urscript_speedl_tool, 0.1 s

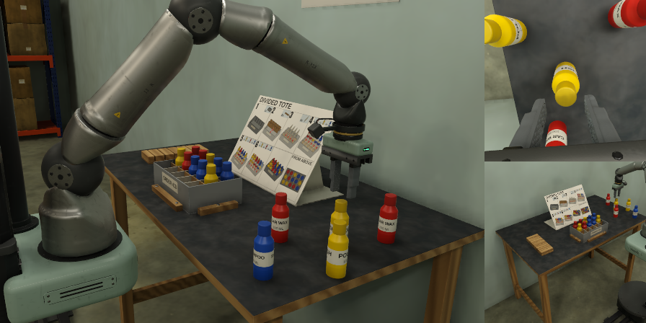R 233 334 918, 0 100 0, -52 0 86, 42. Base. Camera 482, 0 28 96, 100 -1 0

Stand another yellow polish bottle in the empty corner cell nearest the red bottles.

speedl(in_tool([0.001, 0.001, 0.069, 0.00, 0.00, 0.00]), a=5)
rq_move(158)
set_base([0.000, 0.000, 0.00])
